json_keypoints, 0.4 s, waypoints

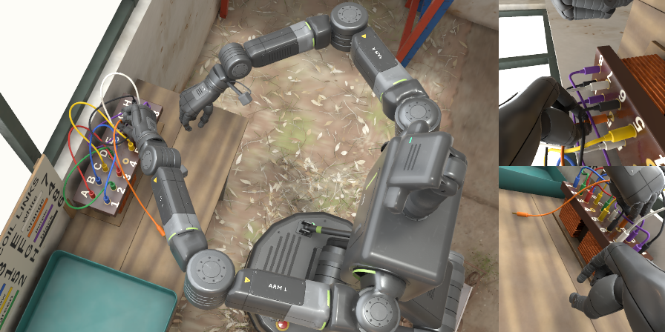R 538 -154 95, -4 24 -97, 71 69 14, 8, tips 15 30 124, 15 63 125, 7 43 75, -10 40 66, -22 39 59. L 697 -63 173, 79 0 -61, -3 100 -4, 0, tips 13 -38 125, 16 -53 126, 7 -45 63, -10 -43 56, -22 -42 51. Base. Camera 341 439 1509, 1 -35 -94, -94 -32 10
{"right": {"points": [543.4, -182.9, 211.7, 528.0, -163.4, 93.5, 548.0, -144.1, 97.4], "thumb": [15.2, 30.3, 124.3], "index": [15.2, 63.1, 125.3], "middle": [6.5, 43.5, 74.5], "ring": [-10.2, 40.0, 65.9], "little": [-21.8, 39.2, 59.3]}, "left": {"points": [602.4, -63.0, 246.3, 697.0, -53.3, 172.4, 697.5, -73.3, 173.2], "thumb": [13.5, -37.6, 124.8], "index": [16.3, -52.7, 125.9], "middle": [6.6, -44.8, 63.2], "ring": [-10.3, -43.2, 56.3], "little": [-22.3, -41.8, 51.4]}, "base": [0.0, 0.0, 0.000]}

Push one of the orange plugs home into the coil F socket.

{"right": {"points": [543.8, -182.9, 211.4, 528.1, -163.5, 93.2, 548.4, -144.0, 97.1], "thumb": [15.2, 29.8, 124.2], "index": [14.9, 63.5, 125.3], "middle": [6.5, 43.3, 73.7], "ring": [-10.2, 40.1, 65.9], "little": [-21.5, 39.1, 59.4]}, "left": {"points": [601.2, -61.4, 229.5, 695.4, -48.3, 155.7, 696.1, -68.6, 155.7], "thumb": [17.6, -61.8, 115.0], "index": [21.4, -28.7, 115.0], "middle": [6.6, -44.8, 63.1], "ring": [-10.3, -43.4, 56.0], "little": [-21.7, -41.6, 52.1]}}
